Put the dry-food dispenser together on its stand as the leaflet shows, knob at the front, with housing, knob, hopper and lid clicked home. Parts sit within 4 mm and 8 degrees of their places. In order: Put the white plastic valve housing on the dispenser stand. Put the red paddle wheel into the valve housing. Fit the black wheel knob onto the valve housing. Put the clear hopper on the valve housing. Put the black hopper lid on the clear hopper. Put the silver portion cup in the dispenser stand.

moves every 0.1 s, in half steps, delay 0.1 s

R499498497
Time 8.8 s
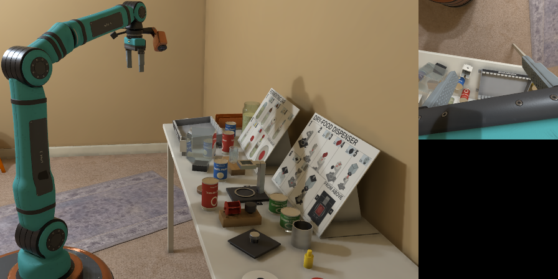C519 R426577697500600500445500583110

E510504
E535515
E570531
E603546
E623555
E624555
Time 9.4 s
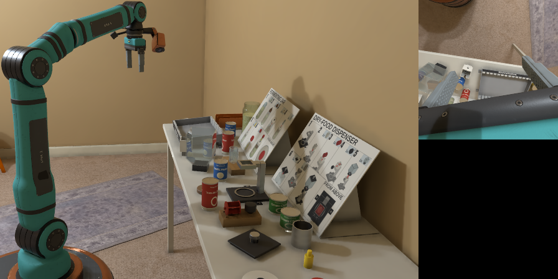C519 R426577697500600500445500583110

E606547
E572532
hold
hold
hold
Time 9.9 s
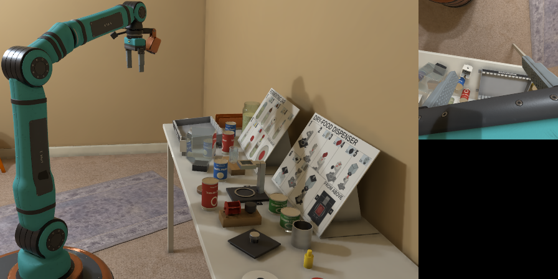C519 R426577697500600500445500583110

hold
hold
hold
R522522493500508500464
R547548490502516501500
R575576484502524501500
